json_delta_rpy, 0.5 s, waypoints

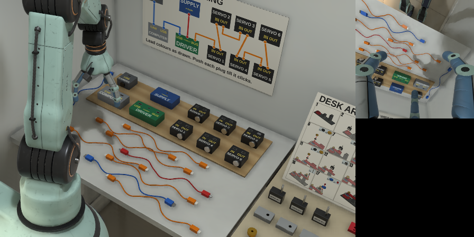R 319 146 252, 0 -3 -100, 11 99 -3, 128, tips 0 -72 147, 63 36 147, -63 36 147. Base. Camera -564 -673 1152, 66 40 -64, 56 -83 5

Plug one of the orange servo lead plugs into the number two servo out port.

{"arm": {"position": {"x": 13.7, "y": 11.0, "z": 4.0}, "rotation": {"roll": -6.1, "pitch": 0.7, "yaw": -20.8}, "grip": 0.67, "thumb": {"thumb_x": 0.0, "thumb_y": 12.5, "thumb_z": -0.7}, "index": {"index_x": -18.8, "index_y": -10.3, "index_z": -0.8}, "middle": {"middle_x": 18.8, "middle_y": -10.3, "middle_z": -0.8}}, "base": {"forward": 0.1, "left": 0.0, "turn_left": 0.0}}
